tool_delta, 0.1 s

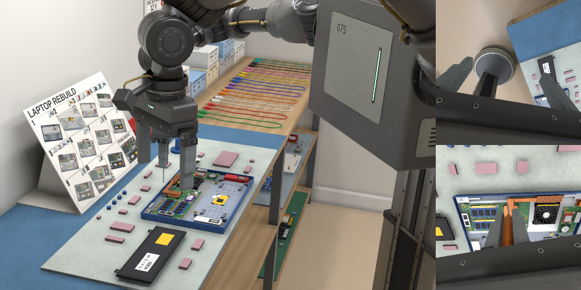R -117 648 1488, -1 100 0, 9 0 100, 14. L -68 395 881, 0 100 0, -62 0 79, 110. Base. Camera 766, 2 37 93, 100 -4 0

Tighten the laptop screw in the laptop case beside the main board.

R505474499501500445487 L500500500 B500500500
